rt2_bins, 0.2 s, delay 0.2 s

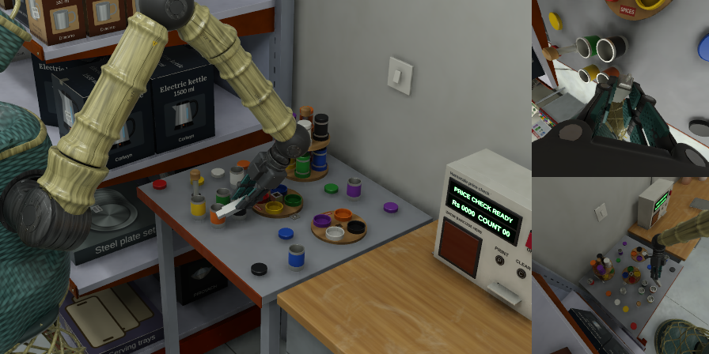R 585 -274 107, -27 48 -83, -24 -87 -43, 21. Base. Camera -626 -1546 1223, 61 60 -51, 70 -71 1

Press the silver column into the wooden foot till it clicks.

0 138 125 131 133 108 146 254 128 128 128
